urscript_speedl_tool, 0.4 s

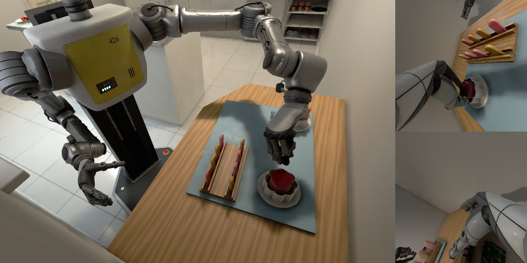R -309 514 311, 99 -3 -12, -12 6 -99, 104, tips 9 -10 133, 25 112 135, 7 113 135, -11 113 131. L 200 462 328, 25 88 -40, 84 1 54, 12, tips 15 -31 135, 16 -70 136, 7 -47 75, -11 -45 66. Base. Camera 1420, -7 72 69, 100 9 0

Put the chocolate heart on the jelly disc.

speedl(in_tool([0.000, 0.002, 0.000, 0.00, 0.00, 0.00]), a=5) # right
rq_move(0) # right
set_thumb([0.000, 0.000, 0.000]) # right
set_index([0.000, 0.000, 0.000]) # right
set_middle([0.000, 0.000, 0.000]) # right
set_ring([0.000, 0.000, 0.000]) # right
speedl(in_tool([-0.061, -0.061, 0.032, 0.17, -0.01, 0.28]), a=5) # left
rq_move(255) # left
set_thumb([0.000, 0.000, 0.000]) # left
set_index([0.000, 0.000, 0.000]) # left
set_middle([0.000, 0.000, 0.000]) # left
set_ring([0.000, 0.000, 0.000]) # left
set_base([0.000, 0.000, 0.000])
